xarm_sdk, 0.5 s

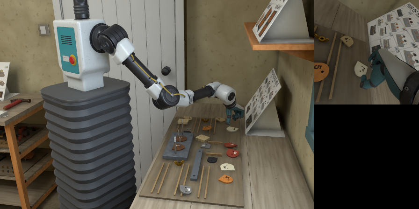R 543 -447 850, 3 0 -100, 100 8 3, 34, tips 16 14 110, 15 81 111, 6 44 74, -10 41 66, -22 39 60. Base. Camera -810 -1215 1486, 68 66 -32, 68 -73 -4
arm.set_servo_cartesian([543.0, -447.2, 850.3, 178.5, 0.1, 94.5])
arm.set_gripper_position(298)
arm.move_thumb(15.5, 13.5, 109.9)
arm.move_index(15.1, 80.7, 110.7)
arm.move_middle(6.0, 43.7, 74.3)
arm.move_ring(-10.2, 40.6, 65.7)
arm.move_little(-21.7, 39.1, 59.8)
base.move(0.0, 0.0, 0.0)

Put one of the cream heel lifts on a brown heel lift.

arm.set_servo_cartesian([544.8, -446.1, 813.1, 180.1, 0.1, 95.5])
arm.set_gripper_position(299)
arm.move_thumb(14.7, 13.1, 110.1)
arm.move_index(14.8, 80.5, 111.4)
arm.move_middle(6.0, 43.7, 74.4)
arm.move_ring(-10.2, 40.6, 65.8)
arm.move_little(-21.5, 39.1, 59.8)
